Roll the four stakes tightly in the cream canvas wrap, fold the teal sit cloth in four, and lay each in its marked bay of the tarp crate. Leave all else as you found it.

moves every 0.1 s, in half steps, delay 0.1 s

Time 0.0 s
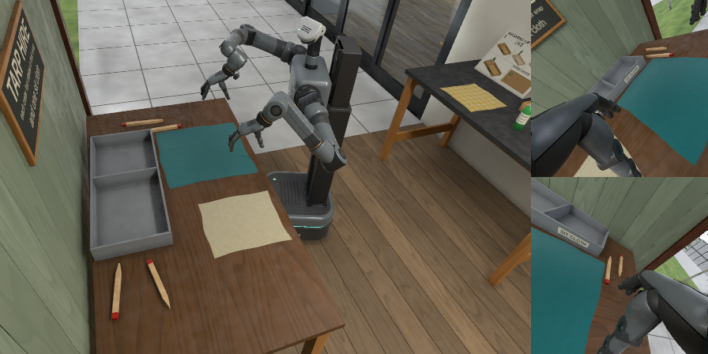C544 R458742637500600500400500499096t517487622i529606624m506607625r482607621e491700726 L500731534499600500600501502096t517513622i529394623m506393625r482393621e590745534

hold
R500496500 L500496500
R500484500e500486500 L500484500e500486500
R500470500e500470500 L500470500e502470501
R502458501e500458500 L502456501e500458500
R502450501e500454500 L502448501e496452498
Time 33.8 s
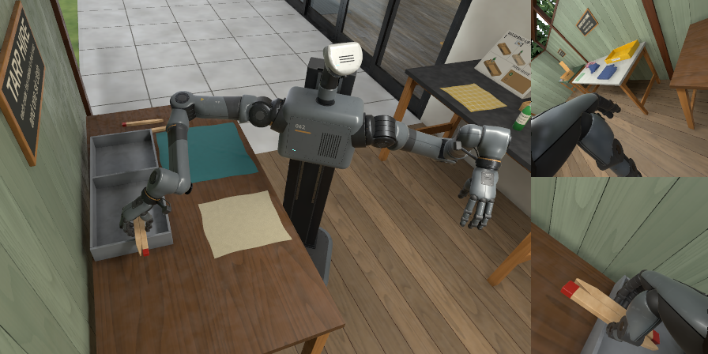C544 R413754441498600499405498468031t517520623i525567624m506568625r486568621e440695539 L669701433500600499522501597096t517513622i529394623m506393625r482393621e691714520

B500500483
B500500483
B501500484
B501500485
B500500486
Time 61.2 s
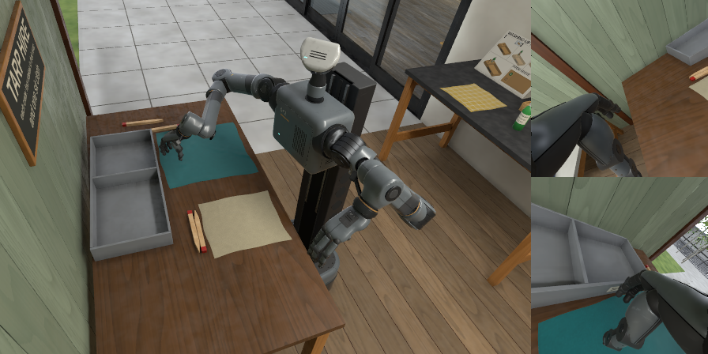C544 R420760551499600500414499551062t516507624i527586625m506586625r484586621e470713623 L562701393499600499584501554096t517513622i529394623m506393625r482393621e638714439

R452494615501532498500e530440544
R452494615500534500500e530442537
R452494615502532501500e526444528
R452492615502532501500
R452492615500532500500
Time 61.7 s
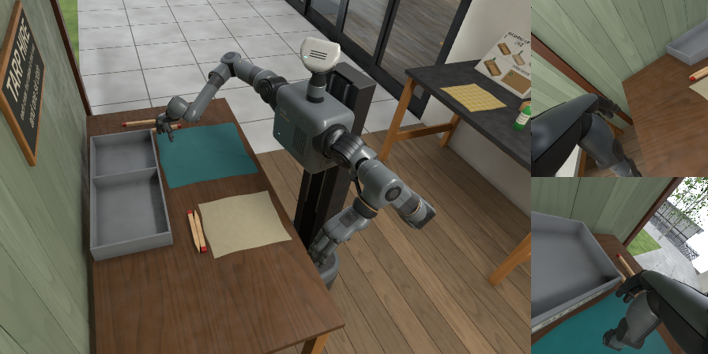C544 R407759582500600500432500574062t516507624i527586625m506586625r484586621e478697634 L562701393499600499584501554096t517513622i529394623m506393625r482393621e638714439

R453494614500532500500
R454494612502532501500
R456494604502530501500
R463494592502526501500e498498499
R474498568500518500500e496502495
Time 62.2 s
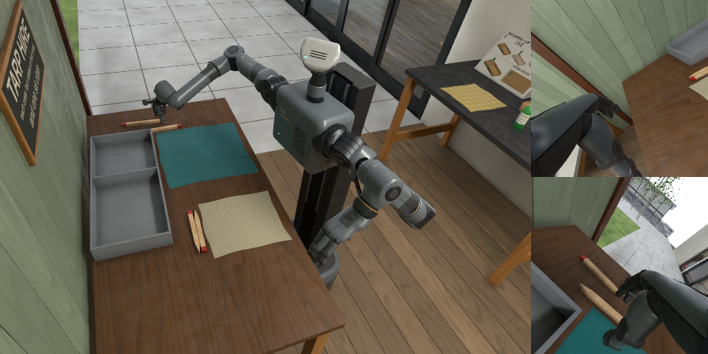C544 R394757611500600499457500590062t516507624i527586625m506586625r484586621e481691637 L562701393499600499584501554096t517513622i529394623m506393625r482393621e638714439

R482498540502512501500e495506497 Le500504500
R492498518
hold
hold
R501500498500500500500
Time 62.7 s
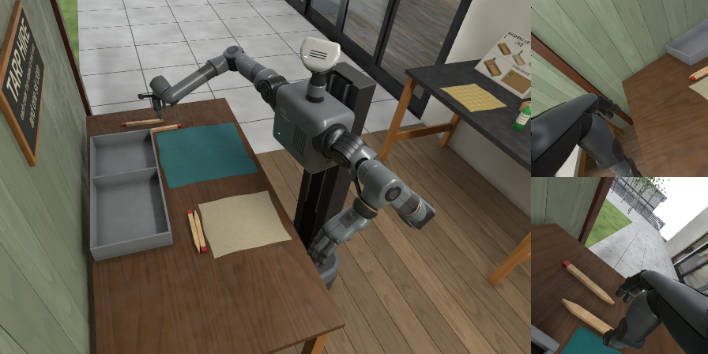C544 R391757619500600500464500593062t516507624i527586625m506586625r484586621e481691636 L562701393500600499584501554096t517513622i529394623m506393625r482393621e638714440

hold
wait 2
R500512500t500504500i500496500m500494500r500495500
R500528500t500510500i499491500m500489500r501489500
R499548502500498500500t500511500i499490500m500490500r501489500
R501564503502498501500t500508500i500496500r500495500
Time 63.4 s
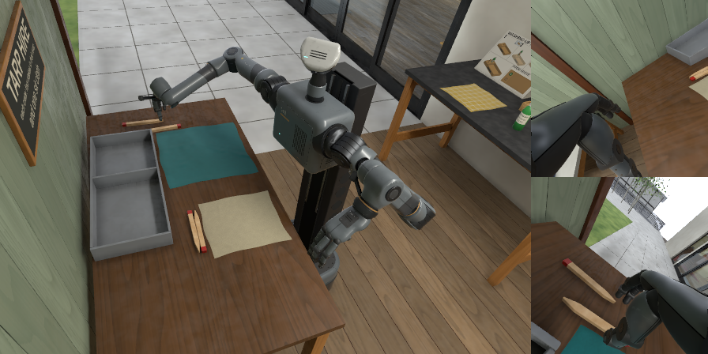C544 R391759619500600500464500593053t517511624i527582625m506580625r484581621e480693636 L562701393499600499584501554096t517513622i529394623m506393625r482393621e638714439

R501568503502498501500t500503500i500496500r500497500
R500562500t500499500
R500550500t501504499i500494499m500498499
R503538499t500501500i500499500m500499500
R500524500t500501500
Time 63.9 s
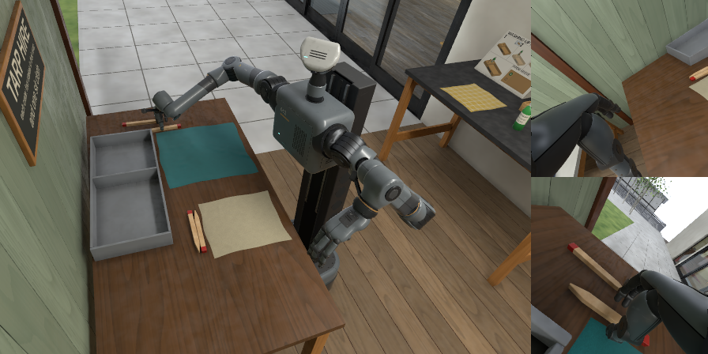C544 R391776620500600501463499593039t517519624i526573625m506574624r485574621e480704635 L562701393500600499584501554096t517513622i529394623m506393625r482393621e638714439

R500514500i500502500m500501500
R500506500
hold
hold
Rt500503500i500497500m500498500r500497500
Rt500506500i500495500m500496500r500495500
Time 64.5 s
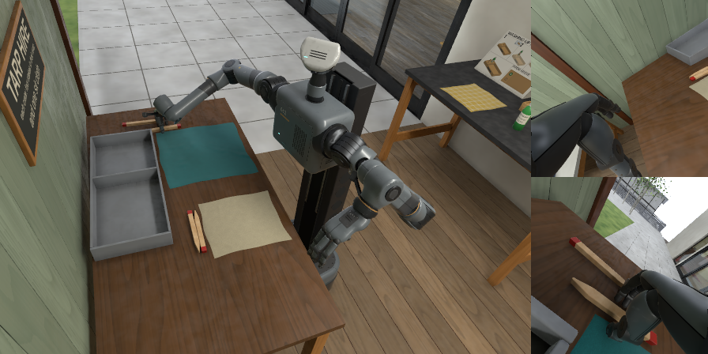C544 R391779620499600501463499593038t517519624i526574625m506574624r485574621e480706634 L562701393500600499584501554096t517513622i529394623m506393625r482393621e638714439

Ri500495500m500496500r500494500
Rt500505500i500495500m500496500r500494500
Rt500505500i500495500m500496500r501494500
Ri500495500m500496500r501494500
Rt500504500i499495500m500496500r501494500
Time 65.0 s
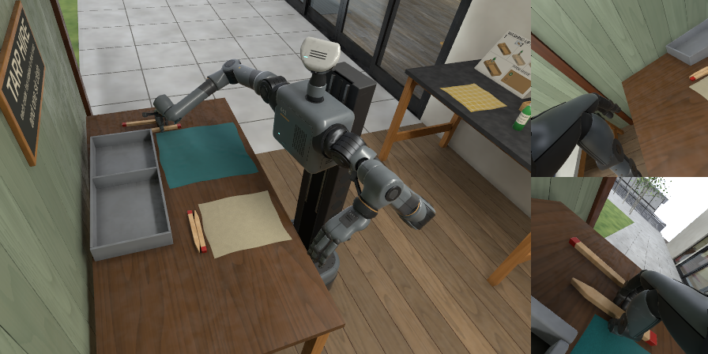C544 R391779620499600501463499593023t517528624i525566625m506568624r486565621e480706634 L562701393500600499584501554096t517513622i529394623m506393625r482393621e638714439

Rt500505500i499495500m500496500r501494500
Rt500505500i499494500m500496500r501494500
Rt500500499i500498500m500496501r500500499
Rt500500499i500500499m500496500
Rm500495500r500501499
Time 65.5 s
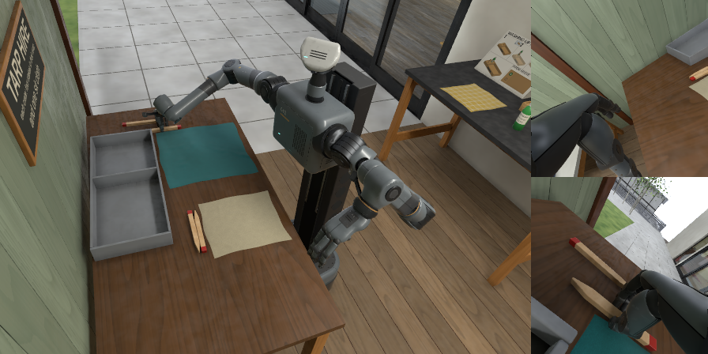C544 R391779620499600501463499593016t517529624i525561625m506562625r486560621e480706634 L562701393500600499584501554096t517513622i529394623m506393625r482393621e638714439

Rm500494500
Rt500505499i500497499m500499499
Rt501512497i499494499m500499498r500499500
Rt502518495i499491498m500497498
Rm500495498r500498499
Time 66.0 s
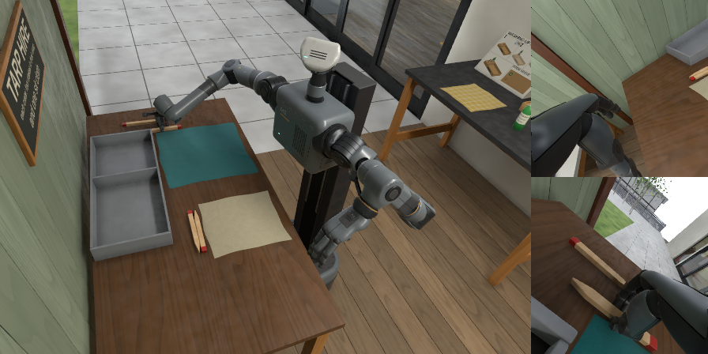C544 R391779620499600501463499593014t517530623i525561624m506560625r486560621e480706634 L562701393500600499584501554096t517513622i529394623m506393625r482393621e638714439

Ri499491497
hold
R500490500r500499500
R500478500
R499460502
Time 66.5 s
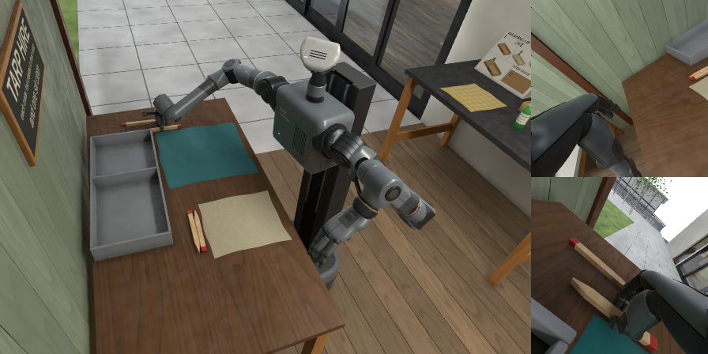C544 R391778620499600501463499593013t517531623i525560625m506560625r486560621e480706634 L562701393500600499584501554096t517513622i529394623m506393625r482393621e638714439

R496444503
R485430506
R472428510501502498500
R447436517501504498500
R429452525498506499500
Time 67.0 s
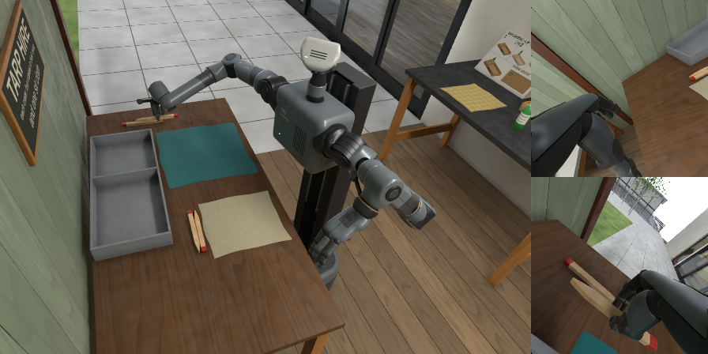C544 R386761622500600501463499593013t517531623i525560625m506560625r486560621e479699635 L562701393499600499584501554096t517513622i529394623m506393625r482393621e638714439

R424476526498508499500
R426490523500508500500
R443498516502508501500
R465500510
R484502505
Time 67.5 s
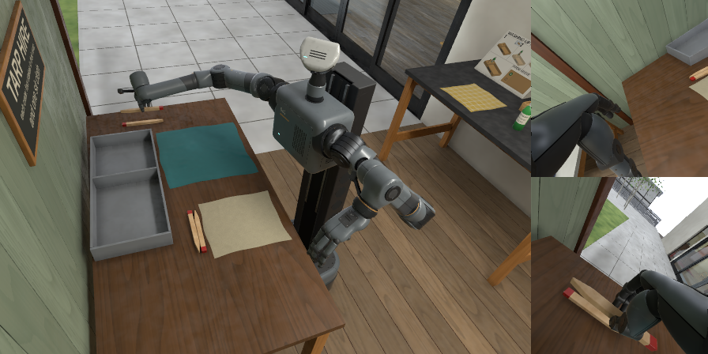C544 R368756628501600500471500596013t517531623i525560625m506560625r486560621e467706621 L562701393500600499584501554096t517513622i529394623m506393625r482393621e638714439

hold
hold
hold
hold
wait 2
R500514496
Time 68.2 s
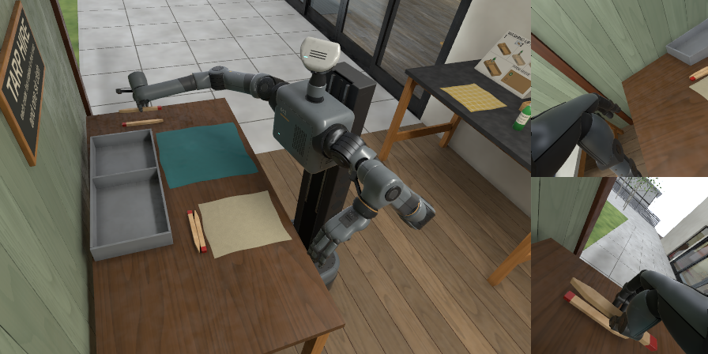C544 R367756628500600500471500596013t517531623i525560625m506560625r486560621e465707619 L562701393500600499584501554096t517513622i529394623m506393625r482393621e638714439

R502532488
R504554477
R505566471502498501500
R505564475
R505556482e499518490
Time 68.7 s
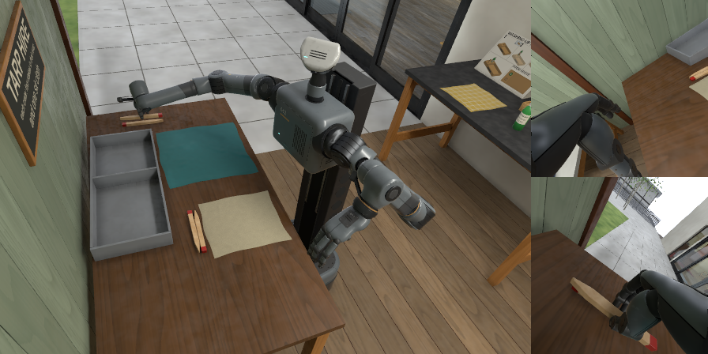C544 R368767624500600501470499595013t517531623i525560625m506560625r486560621e465712617 L562701393500600499584501554096t517513622i529394623m506393625r482393621e638714439

R503542490
R501530498
R500522500
R500516500
hold
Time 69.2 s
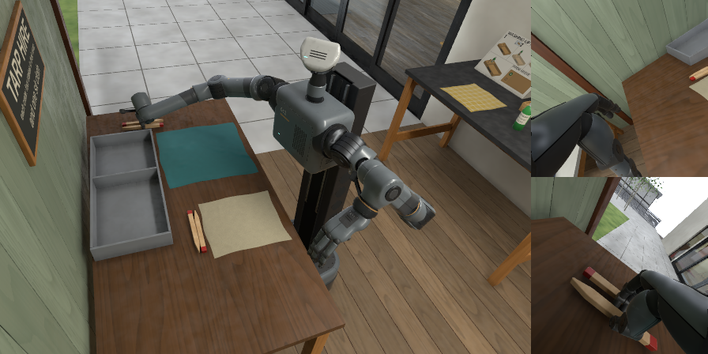C544 R368778622500600501470499595013t517531623i525560625m506560625r486560621e465716614 L562701393500600499584501554096t517513622i529394623m506393625r482393621e638714439

hold
R500500500
hold
Rt502511497i499493497m500496498
R501496498t501504499i500497499m500499499
R502490496t500499500i500501500m500501500r500501500
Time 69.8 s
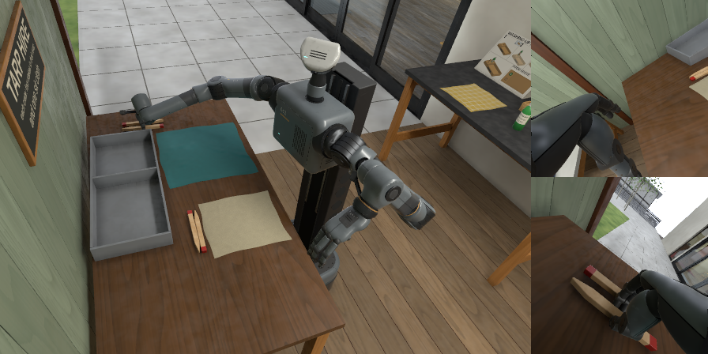C544 R368779622500600501470499595013t517530623i525560624m506560625r486560621e465717614 L562701393500600499584501554096t517513622i529394623m506393625r482393621e638714439

R501474498t500499500i500501500m500502500r500502500
R500462500t500499500i500502500m500502500r500503500
R500472500t500498500i500502500m500503500r500503500
Rt500495500i501507500m500507500r499507500
Rt500496500
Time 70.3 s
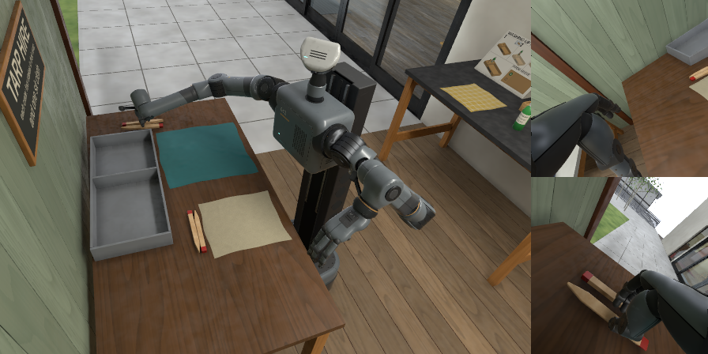C544 R368773621499600501470499595018t517528624i525563624m506563625r486562621e465714616 L562701393500600499584501554096t517513622i529394623m506393625r482393621e638714439

Rt500498500r500505500
hold
Rt500498500i500502500m500502500r500503500
R500500504t500493500i501507500m500507500r499508500
R498502508t500487500i501512500m500512500r499512500
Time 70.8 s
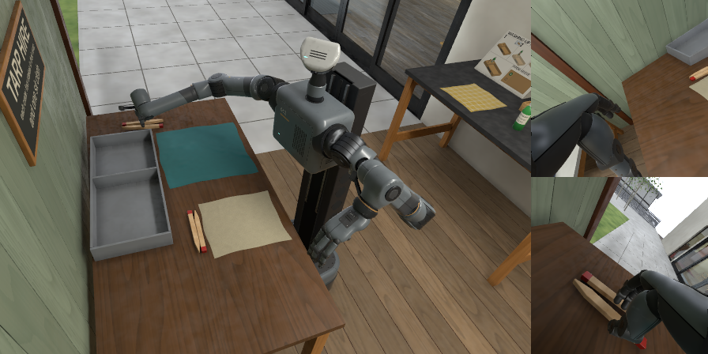C544 R368773621500600501470499595029t517524624i526569625m506569625r485570621e465714616 L562701393500600499584501554096t517513622i529394623m506393625r482393621e638714439

R497502514t500484500i501516500m500516500r499514500
R495504518500502500500t500482500i502517500m500517500r498517500
R494506519t500484500i501515500m500515500r499515500
R494512515r499510500
R497520510
